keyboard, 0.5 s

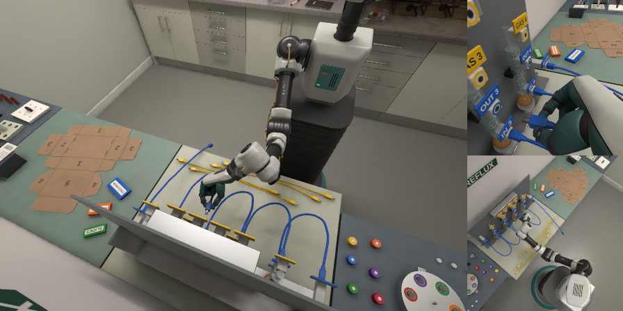R -104 655 261, -21 78 -59, -94 -1 33, 2, tips 16 35 124, 17 60 125, 6 45 63, -10 42 56, -22 41 51. Base. Camera 1679, -3 82 57, 100 4 0

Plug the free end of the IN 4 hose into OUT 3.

> a13 f1 s32 k1 e3 x2
